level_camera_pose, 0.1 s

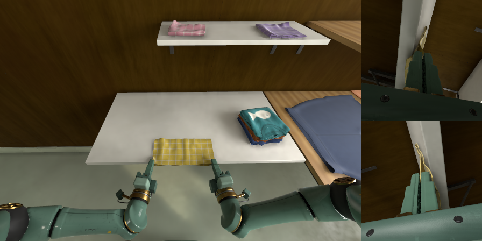R 140 570 274, -14 15 98, 0 99 -16, 2. L -123 571 272, 13 14 98, 2 -99 14, 2. Base. Head 0 48. Camera 1347, 0 74 67, 100 0 0
R535643319486515598500599484002 L469643318513514598502401514002 B500500500 E500500

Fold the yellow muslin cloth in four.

R535643318486515598500599485000 L469643317513514598501401514000
